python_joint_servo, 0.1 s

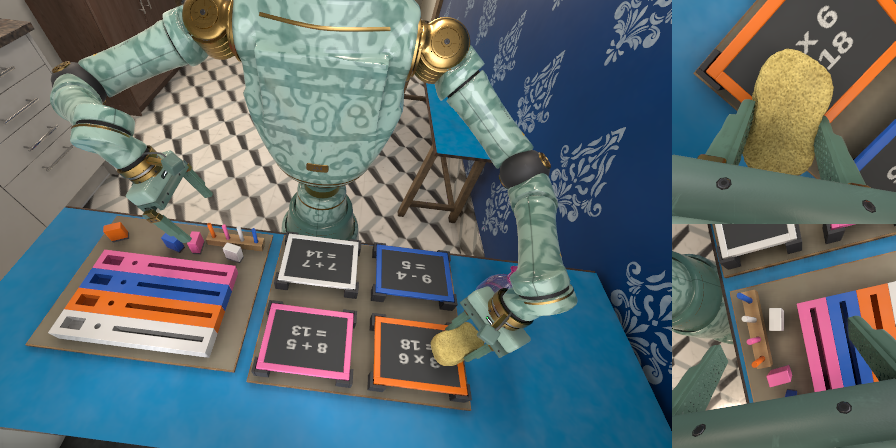R joints 52 63 -46 122 123 -101 -8, 387 -223 218, -1 42 -91, 100 0 -1, 110. L joints 49 47 -41 77 101 -98 -15, 541 351 101, 14 -27 -95, -86 -51 2, 51. Torso joints 367. Base. Camera 765 74 724, -62 -1 -79, -10 99 7
right.servo_j([0.906, 1.096, -0.800, 2.128, 2.155, -1.757, -0.133])
right.gripper.move(0.110)
left.servo_j([0.858, 0.823, -0.707, 1.335, 1.767, -1.708, -0.262])
left.gripper.move(0.051)
torso.move(0.367)
base.move(0.000, 0.000, 0.000)

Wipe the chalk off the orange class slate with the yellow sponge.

left.servo_j([0.871, 0.769, -0.744, 1.378, 1.809, -1.782, -0.398])
left.gripper.move(0.050)
